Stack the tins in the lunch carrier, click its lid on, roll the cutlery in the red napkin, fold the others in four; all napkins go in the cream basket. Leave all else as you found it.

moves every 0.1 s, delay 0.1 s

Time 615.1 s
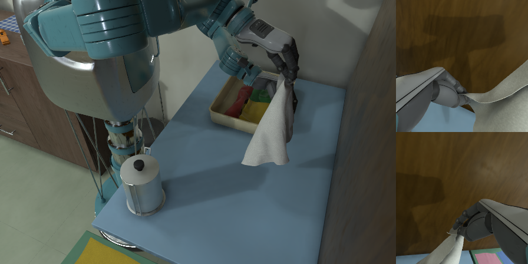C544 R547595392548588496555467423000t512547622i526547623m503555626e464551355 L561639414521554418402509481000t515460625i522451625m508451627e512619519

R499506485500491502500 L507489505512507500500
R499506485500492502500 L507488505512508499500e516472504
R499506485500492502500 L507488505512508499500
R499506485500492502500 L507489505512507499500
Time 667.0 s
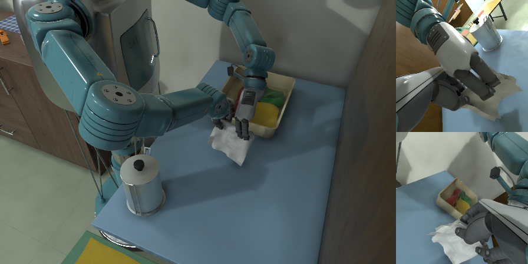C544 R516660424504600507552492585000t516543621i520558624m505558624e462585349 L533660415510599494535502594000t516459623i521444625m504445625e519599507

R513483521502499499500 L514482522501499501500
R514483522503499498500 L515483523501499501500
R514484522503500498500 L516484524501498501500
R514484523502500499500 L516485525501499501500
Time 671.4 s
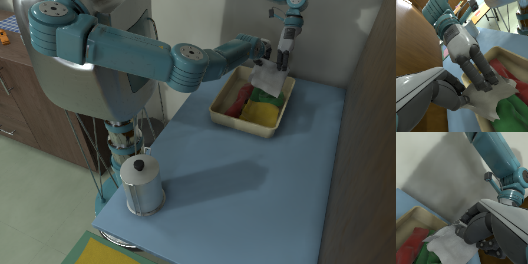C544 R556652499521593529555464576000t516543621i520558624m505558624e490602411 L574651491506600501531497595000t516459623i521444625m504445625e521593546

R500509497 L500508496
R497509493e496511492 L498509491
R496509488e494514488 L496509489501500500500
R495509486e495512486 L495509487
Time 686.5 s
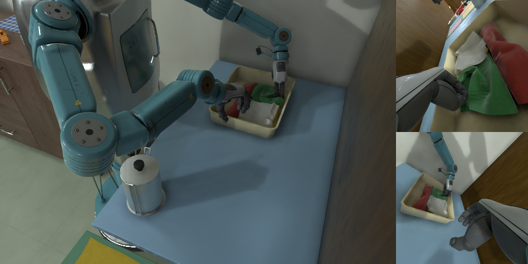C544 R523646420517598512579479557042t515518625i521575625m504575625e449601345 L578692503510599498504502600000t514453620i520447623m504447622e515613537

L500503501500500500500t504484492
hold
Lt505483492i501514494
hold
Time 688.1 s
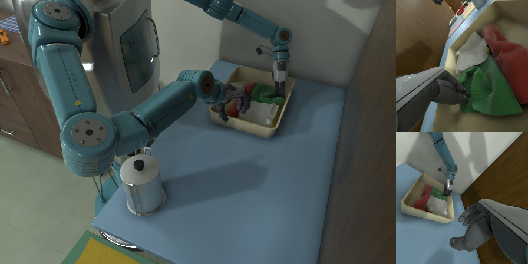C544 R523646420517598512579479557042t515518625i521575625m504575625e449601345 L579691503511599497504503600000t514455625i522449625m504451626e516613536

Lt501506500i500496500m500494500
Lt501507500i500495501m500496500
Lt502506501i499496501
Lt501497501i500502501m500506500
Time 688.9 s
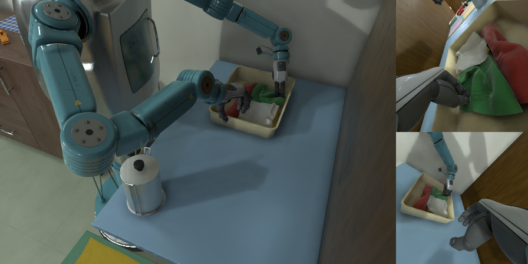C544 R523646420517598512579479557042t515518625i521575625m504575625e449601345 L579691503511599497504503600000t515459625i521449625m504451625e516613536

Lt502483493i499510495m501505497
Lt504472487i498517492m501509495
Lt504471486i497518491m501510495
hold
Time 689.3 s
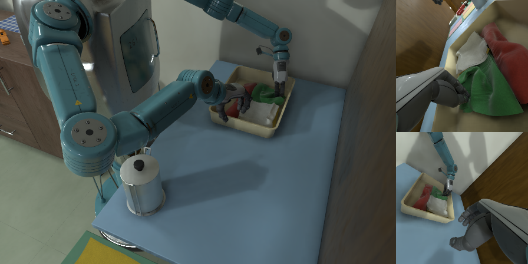C544 R523646420517598512579479557042t515518625i521575625m504575625e449601345 L579691503511599497504503600000t514456624i521450625m506451626e516613536

hold
hold
hold
L499499501t503475488i497516492m497510494
L498498501t502486494i498508496m496506496
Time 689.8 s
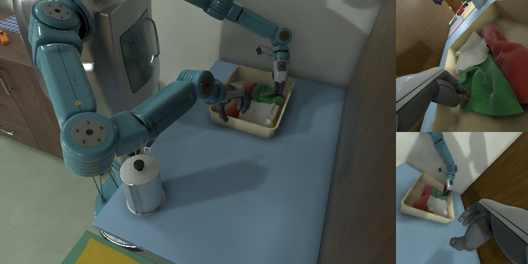C544 R523646420517598512579479557042t515518625i521575625m504575625e449601345 L579691503511599497504503600000t515456624i522451625m508451626e516613537

L499496502t500503499i499495500m496494500
L499493502t500503500i500497500m497496500
L499491502t501509500i500492500m499491500
L498491503499499501500t501505501i500497500m500497500
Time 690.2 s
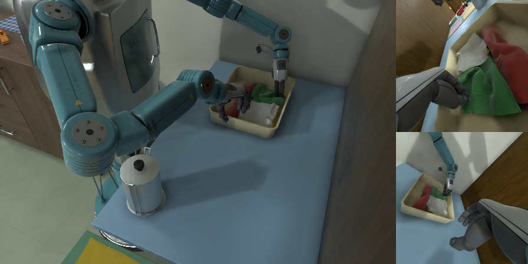C544 R523646420517598512579479557042t515518625i521575625m504575625e449601345 L578689503511599497504502600000t514458624i522447625m505447625e515612543

L497492504498499502500t501508500i499493500m500493500
L497494505498498503500t500503500i499497500m500497500
L498496504t500508500i500492500m500492500
L499497503499499501500t500511500i500489500m500489500
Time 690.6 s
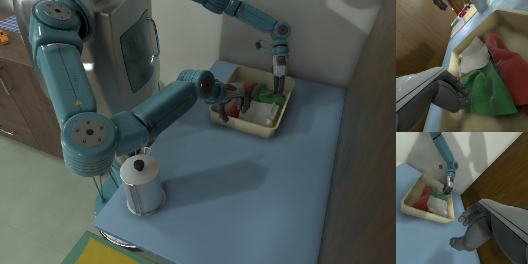C544 R523646420517598512579479557042t515518625i521575625m504575625e449601345 L577686505508600495501505600010t515465624i521441625m504441625e514611547

L499498502t500516500i500484500m500484500
Lt500513500
hold
hold
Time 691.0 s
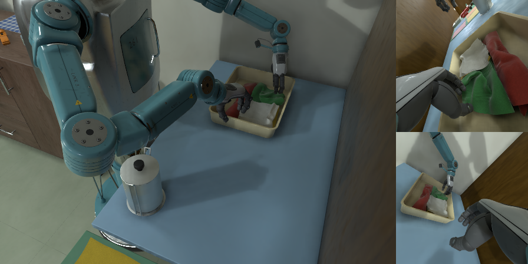C544 R523646420517598512579479557042t515518625i521575625m504575625e449601345 L577685506507600495501505600041t515481624i521425625m504425625e514611548

hold
hold
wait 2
L501501501
L503503503501500501500
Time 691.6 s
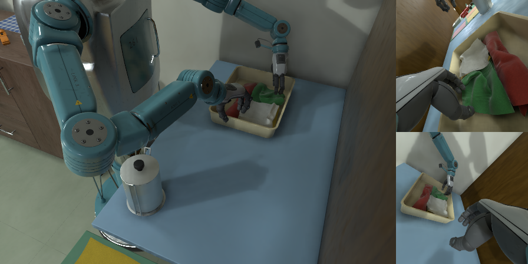C544 R523646420517598512579479557042t515518625i521575625m504575625e449601345 L577685506507600495501505600044t515483624i521424625m504424625e514611547

L504504504
L504506504501500500500
L504508503
L502509501501500500500
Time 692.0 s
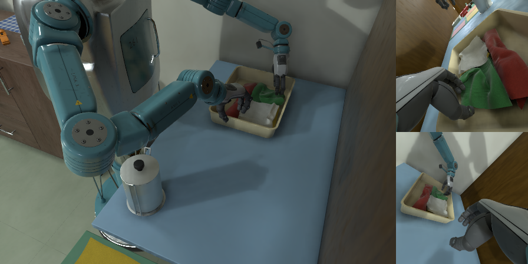C544 R523646420517598512579479557042t515518625i521575625m504575625e449601345 L578688508507600496501504600044t515483624i521424625m504424625e516611540

L501508500
L500506500
L500503500
L500501500
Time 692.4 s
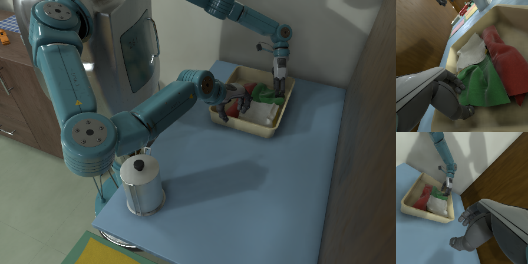C544 R523646420517598512579479557042t515518625i521575625m504575625e449601345 L579690508507600496501504600044t515483624i521424625m504424625e517612534

hold
hold
L500501500
L500502500
L499503499
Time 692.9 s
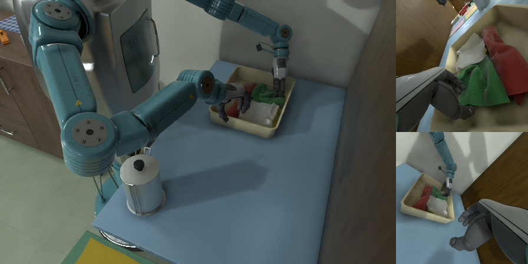C544 R523646420517598512579479557042t515518625i521575625m504575625e449601345 L579691508507600497501503600044t515483624i521424625m504424625e517612533

hold
hold
hold
Le501499494
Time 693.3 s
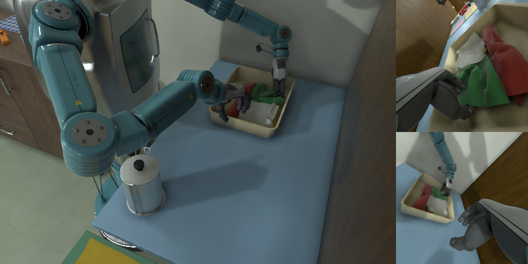C544 R523646420517598512579479557042t515518625i521575625m504575625e449601345 L578691507507600496501504600044t515483624i521424625m504424625e517612532

L501501501500498500500t500494500i500505500m500505500e499501504
L502501500500495499500t500489500i500511500m500511500e496505527
L501501501500494499500t500501500i500499500m500499500
L500502501499493499500i500495500
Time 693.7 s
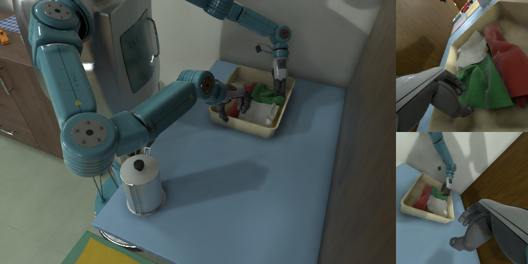C544 R523646420517598512579479557042t515518625i521575625m504575625e449601345 L579691507507600497496503600031t515476624i521430625m504431625e516612536

L500502500499494499500i500492500
L500501499i500494500
hold
Lt501502500i501497500
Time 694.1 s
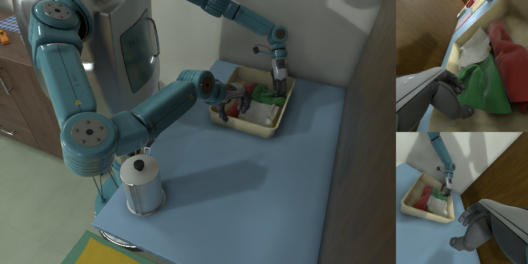C544 R523646420517598512579479557042t515518625i521575625m504575625e449601345 L579691507509600496490504599044t515482624i521423625m504424625e514613544

hold
Li500499500
L500502500i500500501
L500503500t500502501i500501501
Li500502500
hold
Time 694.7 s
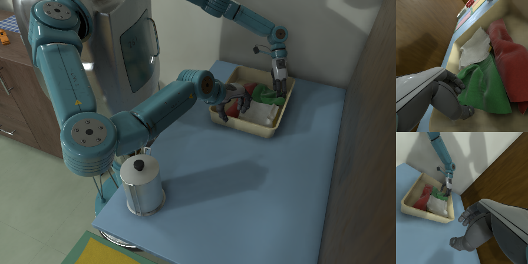C544 R523646420517598512579479557042t515518625i521575625m504575625e449601345 L579691507509600496490505599045t515482624i521422626m504424625e514613543

L499504501
L499504501t500497500i500502500m500501500
L499504500t501488498i499508499m500504499
Lt502479495i499514497m500507498
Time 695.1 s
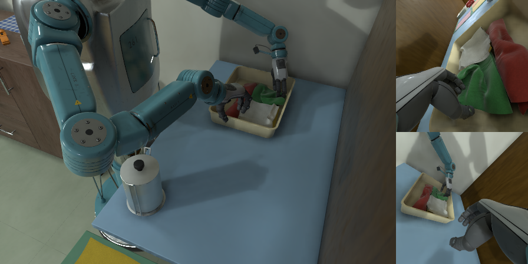C544 R523646420517598512579479557042t515518625i521575625m504575625e449601345 L579691507509600497490504599044t515482625i521423625m504424625e514613544

L500503498t503471492i499519496m500510498
Lt502477493i500516496m500510498
L500502499t501487496i500510498
L500503499t500495499i500506499m500505499
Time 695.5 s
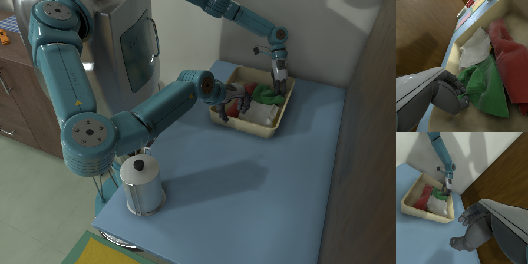C544 R523646420517598512579479557042t515518625i521575625m504575625e449601345 L579692507509600496490504599006t517457619i520440622m504434623e514614543

L500503499t500501502i500503501m500503501
L499503499t499502502i500502501
L499504499t499504502i500500501
L499504499500500500500t499502502m500501501
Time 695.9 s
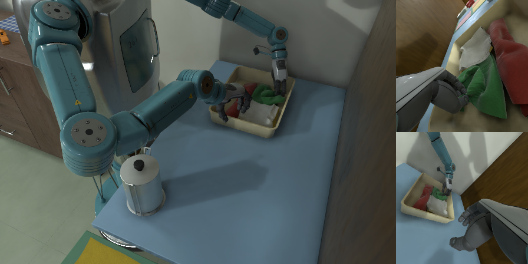C544 R523646420517598512579479557042t515518625i521575625m504575625e449601345 L579692506509600496490505599003t516458620i521442623m504438623e514614542

L499504499t500503502i500498501
Lt500499500i500500501m500501500
L500504499500500500500t500499500m500501500
Lt501493498i500503500m500503499
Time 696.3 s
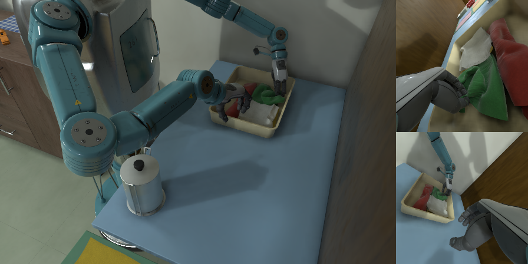C544 R523646420517598512579479557042t515518625i521575625m504575625e449601345 L579692506509600496490505599004t515461622i520444623m504440624e514614542

L499504499t502488496i500506499m500505499
L499504499500500500500t502481492i500510496m500507498
L499504499t503480491i500511495m500506498
L499504498t503479491i499512495m500506498
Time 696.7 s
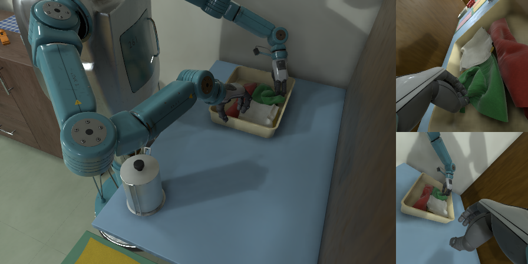C544 R523646420517598512579479557042t515518625i521575625m504575625e449601345 L579692505509599495490506599000t516460622i521445623m504444623e514614542

L499504498499500500500
hold
L499504499t503479491i500514495m500506498
hold
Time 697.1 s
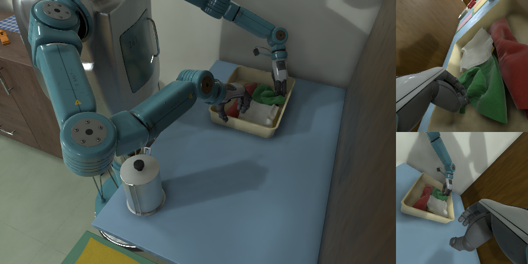C544 R523646420517598512579479557042t515518625i521575625m504575625e449601345 L579692505509599494490507599000t515459622i520445624m504444624e514614542

Lt503478490
L499504499i499514494m501507497
Lt503477490
hold
L499504500i500515494
hold
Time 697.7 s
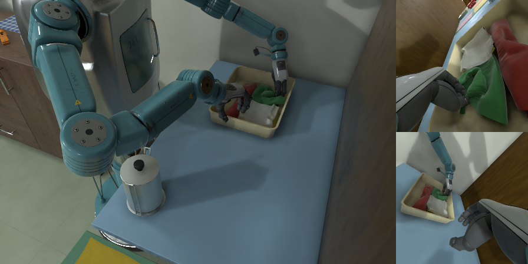C544 R523646420517598512579479557042t515518625i521575625m504575625e449601345 L579692505509599494490507599000t515459623i519445624m504445624e514614542

L500501500
Lm500507497
L499499500t503477489
L498495501i501516493
L499491501t503476489
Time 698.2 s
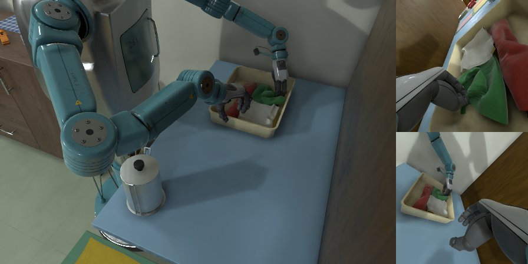C544 R523646420517598512579479557042t515518625i521575625m504575625e449601345 L579691504509599494490507599000t515459623i519445624m504445624e514614543

L499488501500499500500
L499487501
L499487501m501508496
L499486501499499500500
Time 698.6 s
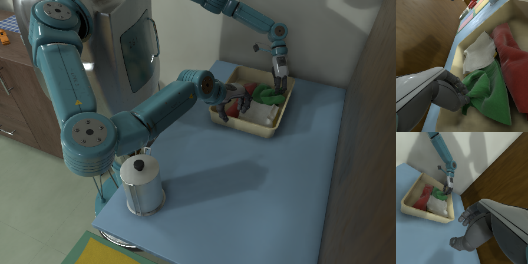C544 R523646420517598512579479557042t515518625i521575625m504575625e449601345 L579687505509599495489507599000t517459623i524445624m504445625e513612549

L499485500
L499484501499498500500
L499483501499498500500
L499482501499497501500
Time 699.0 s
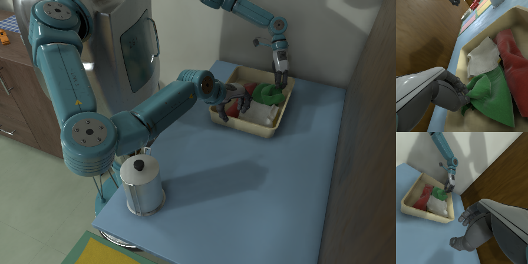C544 R523646420517598512579479557042t515518625i521575625m504575625e449601345 L578680505509599494487507599000t517459623i524445624m505445625e512609555

L499480501499497501500
L498480501498497501500
L498480501498497501500e498488513
L499480501498496501500
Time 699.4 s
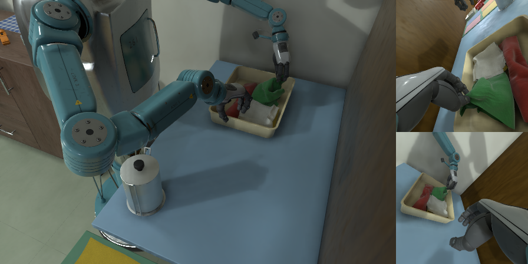C544 R523646420517598512579479557042t515518625i521575625m504575625e449601345 L578672506509599492483509598000t517459623i524445624m505445625e510606561

L499480501498496501500
L498480500498497500500
L498479500498497500500
L499479501498496501500
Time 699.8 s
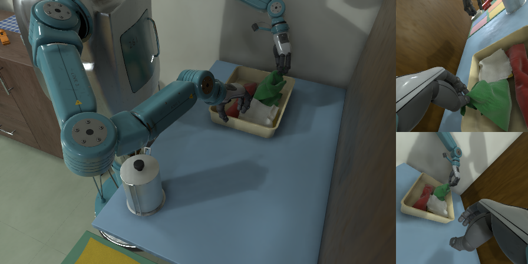C544 R523646420517598512579479557042t515518625i521575625m504575625e449601345 L577662506509599490477512597000t517459623i524445624m505445625e509600567

L500478501497495501500
L499477500496495501500
L499476499496494500500
L499476499496494500500
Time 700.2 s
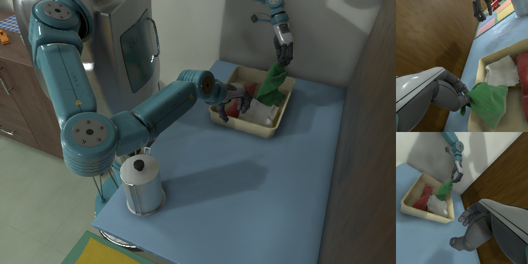C544 R523646420517598512579479557042t515518625i521575625m504575625e449601345 L577654506508599487471515594000t517459623i524445624m505445625e508598571

L499476499495494500500
L499477499495495501500e496489509
L500479499496495501500
L500484500497496500500i496516493
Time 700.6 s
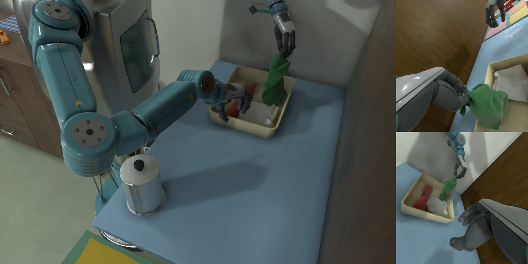C544 R523646420517598512579479557042t515518625i521575625m504575625e449601345 L576643505509598481463521590000t517459623i524445624m505445625e505594575

L499490500498497500500
L500494500
hold
hold
